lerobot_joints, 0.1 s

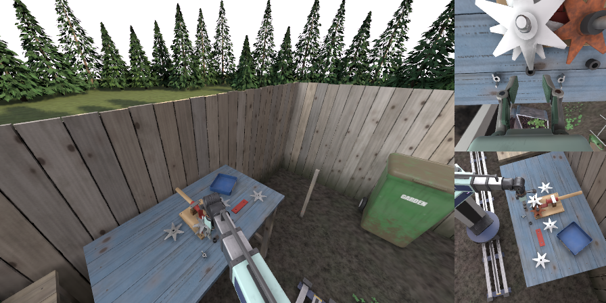R joints -40 89 71 68 0 -89 -21, 510 383 73, 0 0 -100, 87 -49 0, 46. Torso joints 663. Base. Camera 43 192 840, 85 21 -48, 24 -97 0
{"j1.pos": -39.7, "j2.pos": 88.9, "j3.pos": 70.7, "j4.pos": 67.5, "j5.pos": 0.1, "j6.pos": -88.8, "j7.pos": -20.7, "grip.pos": 48, "t1.pos": 662.8, "forward.pos": 0.0, "left.pos": 0.0, "turn_left.pos": 0.0}

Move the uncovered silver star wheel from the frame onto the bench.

{"j1.pos": -40.8, "j2.pos": 93.9, "j3.pos": 86.7, "j4.pos": 83.6, "j5.pos": 0.1, "j6.pos": -94.0, "j7.pos": -19.6, "grip.pos": 48, "t1.pos": 662.7, "forward.pos": -0.1, "left.pos": 0.1, "turn_left.pos": 0.0}
